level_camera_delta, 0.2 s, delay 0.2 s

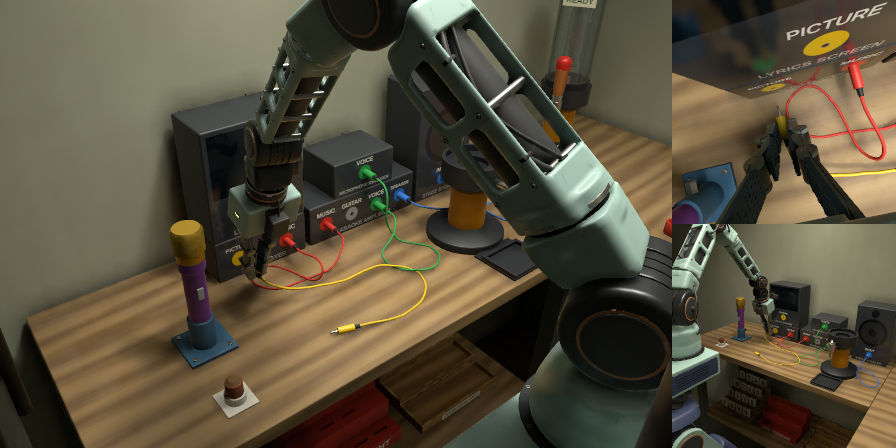R -143 613 835, -19 95 25, 80 0 60, 10. Base. Camera 671, 0 53 85, 100 1 0

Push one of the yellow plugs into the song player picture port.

R487501517500500500490 B500500500
